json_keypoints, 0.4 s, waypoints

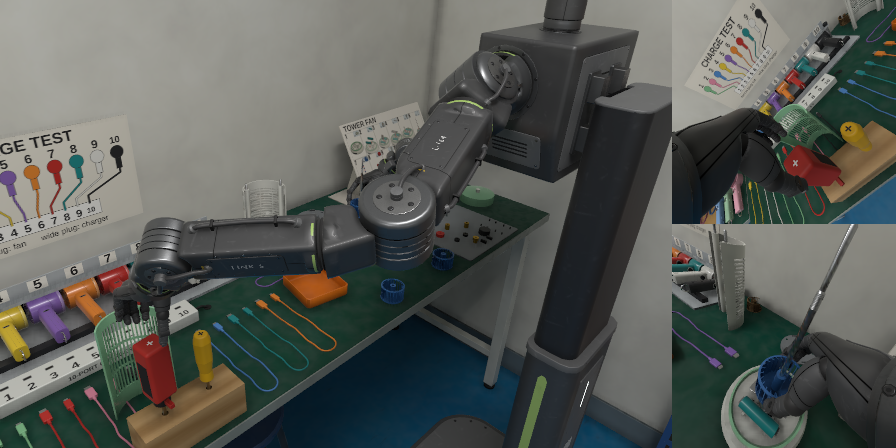R 549 -52 909, -11 39 -91, 97 23 -2, 51, tips 11 7 104, 20 71 105, 5 72 105, -8 36 47, -18 35 43. L 280 707 1053, -1 9 -100, -100 4 1, 61, tips 13 -3 104, 18 -76 105, 4 -76 106, -10 -76 102, -23 -75 92. Base. Camera -360 953 1582, 62 -62 -48, -70 -72 2
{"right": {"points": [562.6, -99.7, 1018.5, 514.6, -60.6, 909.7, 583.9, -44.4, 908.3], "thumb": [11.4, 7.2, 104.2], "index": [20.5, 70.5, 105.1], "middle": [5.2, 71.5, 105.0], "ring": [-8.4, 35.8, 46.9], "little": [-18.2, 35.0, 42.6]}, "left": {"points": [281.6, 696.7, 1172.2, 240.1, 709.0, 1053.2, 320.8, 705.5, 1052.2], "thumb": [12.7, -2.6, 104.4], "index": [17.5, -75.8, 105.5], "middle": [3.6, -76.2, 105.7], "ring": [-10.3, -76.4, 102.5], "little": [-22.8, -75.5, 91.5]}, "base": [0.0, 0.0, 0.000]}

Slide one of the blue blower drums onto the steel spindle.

{"right": {"points": [562.2, -99.4, 1001.2, 522.0, -58.8, 892.0, 577.0, -46.2, 891.1], "thumb": [13.3, 24.2, 103.2], "index": [19.0, 62.7, 105.1], "middle": [4.9, 64.5, 104.1], "ring": [-8.5, 36.0, 46.8], "little": [-17.9, 35.0, 42.5]}, "left": {"points": [281.6, 696.6, 1172.2, 240.2, 708.9, 1053.2, 320.8, 705.4, 1052.2], "thumb": [13.2, -2.5, 104.5], "index": [18.0, -75.6, 105.5], "middle": [3.7, -77.0, 105.7], "ring": [-10.2, -76.6, 102.5], "little": [-22.8, -77.2, 90.6]}, "base": [-0.1, 0.1, 0.000]}
